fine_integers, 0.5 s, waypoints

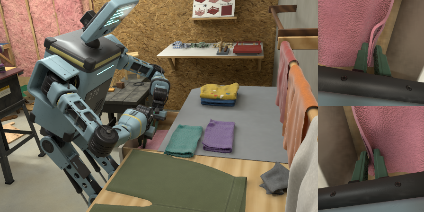R 325 -12 748, -21 22 -95, 98 5 -21, 12. L 321 157 746, -19 -24 -95, -98 -4 20, 13. Base. Camera 895 -1268 1512, -32 87 -38, 94 32 -7
32478,-1158,74772,-19773,-20285,-121,1243,32133,15687,74558,20726,-19352,383,1320,0,0,0

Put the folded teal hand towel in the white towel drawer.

32299,-1188,75007,-19817,-20303,-71,2406,31980,15673,74773,20736,-19334,273,2325,2,-1,0
